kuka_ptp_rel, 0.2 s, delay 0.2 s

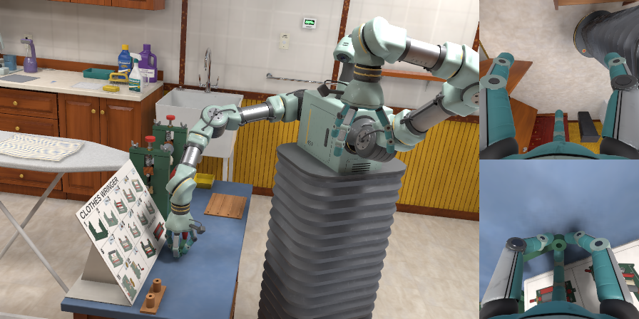R joints 85 1 -128 61 -91 64 -144, 559 -21 15, 0 0 -100, 100 5 0, 20, tips 0 -18 146, 16 9 146, -16 9 145. L joints 14 130 13 109 -87 125 -111, 271 409 528, 0 0 -100, 0 -100 0, 142, tips 0 82 147, 71 -41 147, -71 -41 147. Torso joints 428. Base. Camera 917 1243 840, -37 -86 -35, -93 37 9

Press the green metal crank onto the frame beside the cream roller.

R: PTP_REL {A1 2.76, A2 1.53, A3 0.53, A4 3.91, A5 -0.05, A6 0.23, A7 1.45}
R: GRIP(2.7)
R: SET_thumb({thumb_x 0.0, thumb_y -2.9, thumb_z 0.7})
R: SET_index({index_x 2.9, index_y 1.5, index_z 2.5})
R: SET_middle({middle_x -3.2, middle_y 1.5, middle_z 2.3})
L: PTP_REL {A1 0.05, A2 0.00, A3 -0.01, A4 0.03, A5 0.00, A6 0.01, A7 0.01}
